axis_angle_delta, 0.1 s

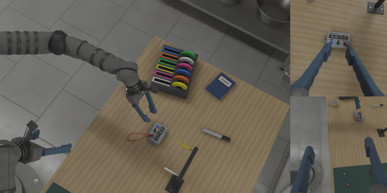R 403 -145 1199, 50 52 -69, 84 -48 25, 124. L 781 83 994, 45 -30 -84, -56 -83 -1, 36. Camera 541 -785 2615, 12 50 -86, 99 -3 12

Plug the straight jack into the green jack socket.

done
